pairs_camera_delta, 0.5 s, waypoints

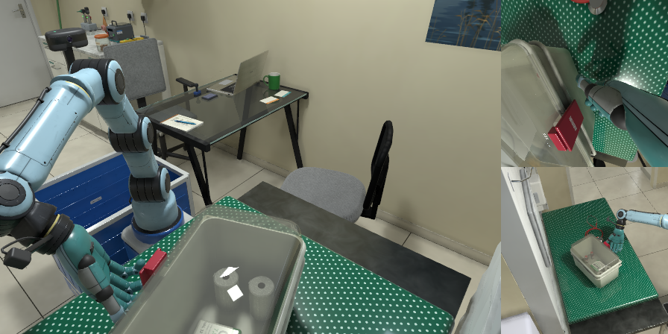R -159 181 590, 97 3 25, -13 91 40, 0, tips 77 114 95, 27 96 125, 6 100 132, -16 93 126, -38 81 108. Camera 1553, -2 -84 -54

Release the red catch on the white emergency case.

position x=+31 y=-5 z=-9 rotation rx=+0.0 ry=+0.4 rz=+0.2 thumb thumb_x=+0 thumb_y=+0 thumb_z=-1 index index_x=+0 index_y=+0 index_z=+0 middle middle_x=+0 middle_y=+0 middle_z=+0 ring ring_x=+0 ring_y=+1 ring_z=+1 little little_x=+0 little_y=+0 little_z=+0
